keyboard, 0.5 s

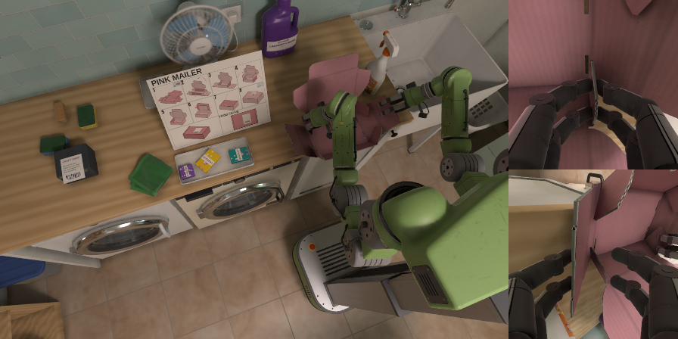R 545 1027 666, -64 77 0, -70 -59 -40, 41, tips 18 -28 146, 18 29 147, -18 29 146, -18 -29 146. L 248 1059 617, -23 94 26, -94 -14 -31, 0, tips 18 5 146, 18 -7 146, -18 -5 146, -18 7 146. Base. Camera 2021, 2 93 36, 100 -2 0

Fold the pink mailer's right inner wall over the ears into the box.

R> a10 r7 s2 k1 l1 L> d12 f8 s11 i13 q9 j8
